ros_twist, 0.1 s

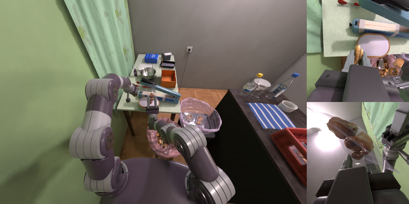R 534 65 968, 54 10 83, -15 99 -2, 39. L 613 208 913, 48 -8 -87, -19 -98 -1, 24. Base. Head 5 48. Camera 22 8 1493, 66 6 -74, 9 -100 0

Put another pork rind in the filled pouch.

right_twist: {linear: {x: 0.024, y: -0.014, z: 0.078}, angular: {x: 0.18, y: -0.17, z: -0.02}}
right_gripper: {position: 0.038}
left_twist: {linear: {x: -0.030, y: 0.020, z: 0.202}, angular: {x: 0.01, y: -0.09, z: -0.03}}
left_gripper: {position: 0.023}
cmd_vel: {linear: {x: 0.000, y: 0.000}, angular: {z: 0.00}}
head: {pan: 0.00, tilt: 0.00}
